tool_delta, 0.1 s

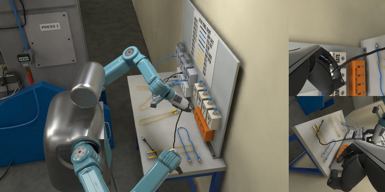R 132 984 771, 46 88 7, -14 0 99, 12, tips 17 28 107, 17 66 108, 6 43 74. L 181 935 1096, 25 84 48, -88 -1 48, 1, tips 17 -36 105, 19 -57 107, 7 -45 63. Base. Camera 1245, -1 61 79, 100 2 0

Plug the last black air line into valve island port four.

R500500500500500500501t501500500i500500500m500500500 L461504464514502523499t502484492i502516490m500500500 B500500500
